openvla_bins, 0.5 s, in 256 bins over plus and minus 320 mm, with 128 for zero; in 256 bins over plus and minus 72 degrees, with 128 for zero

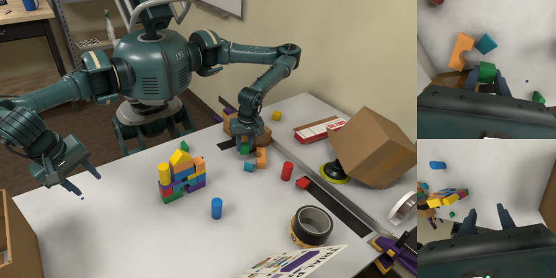R -295 104 682, 25 61 76, -71 64 -29, 46. L 131 29 1042, -1 77 63, -99 10 -13, 33. Base. Camera 744, 0 -78 -63

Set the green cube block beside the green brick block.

128 128 128 128 128 128 107 114 91 93 128 123 123 0 128 128 128
